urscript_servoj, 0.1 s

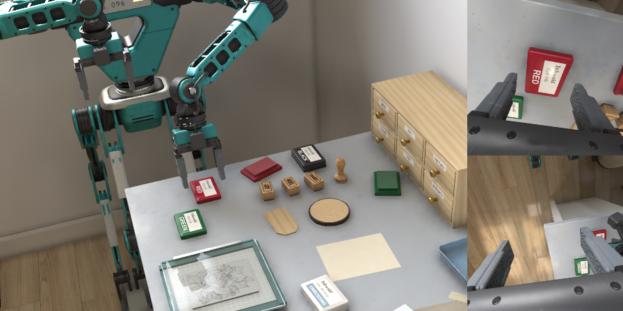R joints 106 31 -86 109 -73 97 -101, 384 -83 236, 0 0 -100, 0 100 0, 94. L joints 96 21 -116 90 75 -59 76, 536 81 37, 34 0 -94, 0 100 0, 76. Torso joints 119. Camera 1862 -111 957, -82 17 -54, 26 96 -10
servoj([1.8464, 0.5420, -1.4982, 1.8940, -1.2768, 1.6958, -1.7615]) # right
rq_move(0) # right
servoj([1.6827, 0.3715, -2.0327, 1.5750, 1.3155, -1.0374, 1.3257]) # left
rq_move(49) # left
set_torso([0.119])

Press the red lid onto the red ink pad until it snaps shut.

servoj([1.6807, 0.3714, -2.0332, 1.5756, 1.3113, -1.0352, 1.3281]) # left
